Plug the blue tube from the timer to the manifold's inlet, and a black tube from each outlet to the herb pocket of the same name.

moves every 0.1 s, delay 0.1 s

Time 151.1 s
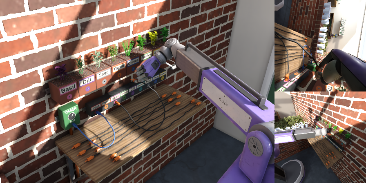C532 R499658524425562522474503403000t517537622i516561622m507533570r492529564l483531556e550624517

R474500436498514498500
R465500441498514498500t500519492i503483495
R457499446498514499500t500522490i503480494
R451498451498514499500t501525488i504477492
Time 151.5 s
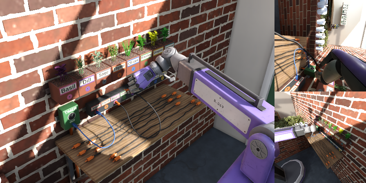C532 R490658500432565535456502410000t517537622i516561622m507533570r492529564l483531556e546624487

R446497457498514499500t502527486i505474490
R442496461498514498500t502530483i505471488
R438496467498513499500t502531483i506469487
R436495473498512499500
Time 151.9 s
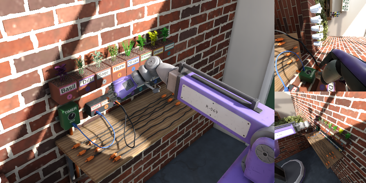C532 R473658485441567544441501419000t516538622i516561622m507533570r492529564l483531556e531622466

R436496485498510499500
R440496495499508499500
R452497506499506500500
R465498512
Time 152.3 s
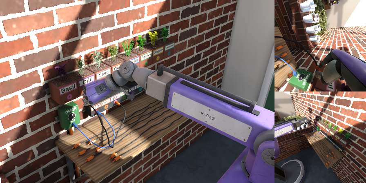C532 R449657476450570550429500429000t516538622i516561622m507533570r492529564l483531556e509621457

R478499515
R484499513t502527486i505472489m500500499
R492498508t500519491i503480494m500499499
R498498504t499514494i502486496
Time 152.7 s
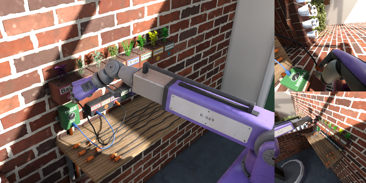C532 R435657481452571552427500432000t516538622i516561622m507533570r492529564l483531556e499620461

hold
hold
Rt501514494
R501499500
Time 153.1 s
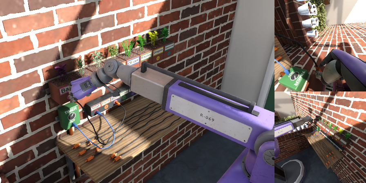C532 R434656481452570552427500432000t514538621i516562622m507532570r492529564l483531556e498620462

hold
hold
hold
R501499502496503496500
R500499504492506493500
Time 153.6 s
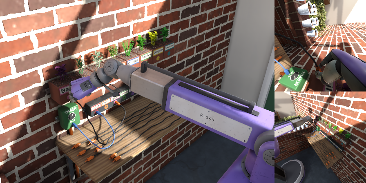C532 R434656481452570552427500432000t515538621i516562622m507532570r492529564l483531556e498620462

R500499504493505494500
R500499502496502497500
hold
hold
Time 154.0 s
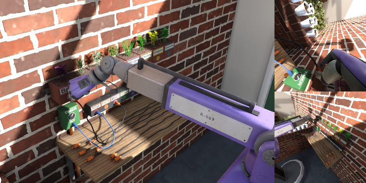C532 R434657482459577549423500436000t515538621i516562622m507532570r492529564l483531556e495618464

hold
R502499500
hold
R501499500
R500498501
R499498501
R499498502
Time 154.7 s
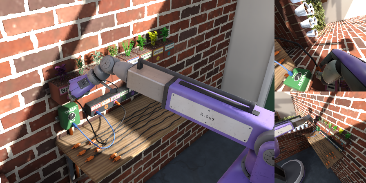C532 R434657482459578548423500436000t515538621i516562622m507532570r492529564l483531556e494618464

R498499503
R498499505
R498499505
R499500504503500503500
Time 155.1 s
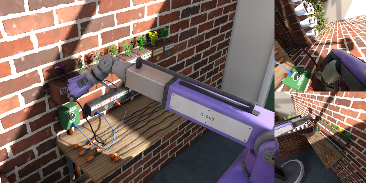C532 R433657484460578548423500436000t515538621i516562622m507532570r492529564l483531556e493618465

R500501502509500508500
R501501500514500512500t502517493i503482495
R502501500516500513500t502520491i503478493
R502501500516500513500t502523489i504475491
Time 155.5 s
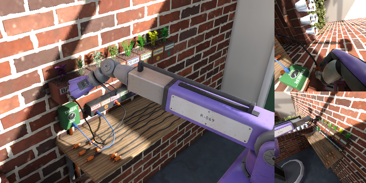C532 R432657484455572553423500436000t515538621i516562622m507532570r492529564l483531556e496621463

R502502500516500514500t503526487i505473490
R502501500513501511500t503529485i506470488
Rt503530483i503469486
R501499502503500503500
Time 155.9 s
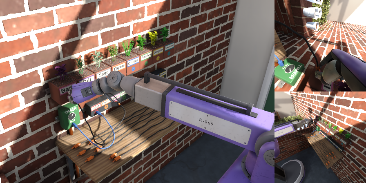C532 R432657484444551566424500436000t516538621i518561622m507532569r492529564l483531556e501629456

R501498502i506469487
hold
hold
hold
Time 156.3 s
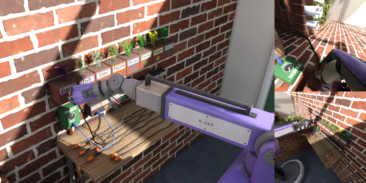C532 R432657484443546568423500436000t516539621i516562622m507532569r492529564l483531556e502631456

hold
hold
R501499503500499500500t505538474i509457476
R501499504499497499500t506540471i510455473
R500499507499494499500t506541470i510454472
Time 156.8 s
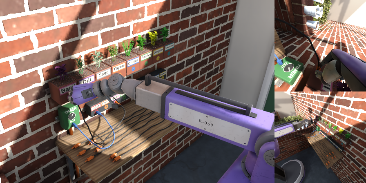C532 R432657484443546568424500435000t516539621i516562622m507532569r492529564l483531556e502631456

R499498509500491500500i510454472
R498499510500489501500
R498499511500488501500t505538473i511451470
R497499511500489500500t504537474i511450470
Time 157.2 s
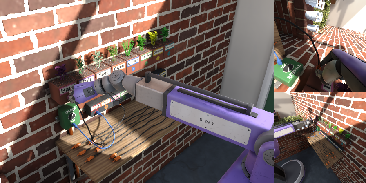C532 R432657485437547562430500429000t517542620i516564622m507532569r492529564l483531556e502630462

R496499511500491500500
R495500511t502535476i511448469
R494500512t503536474i511449471
R493500512
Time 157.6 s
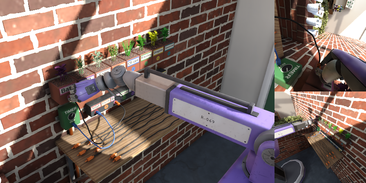C532 R432657487429548552441500419000t520545618i515566623m507532569r492529564l483531556e502630469

R492501513
Rt500531476
hold
hold
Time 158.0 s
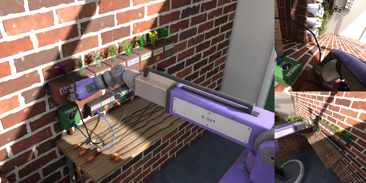C532 R431657488429548551441500419000t524551616i515569623m507532569r492529564l483531556e501630471

Rt498528479
hold
R494502507
hold
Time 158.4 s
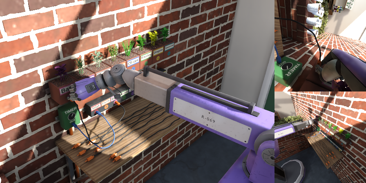C532 R431657489429548551442500419000t525551615i515570623m507532569r492529564l483531556e501630471

R496502504
R498502498
R500502496t498515491i505469491r500500499
Rt500501500i500501500r500500501
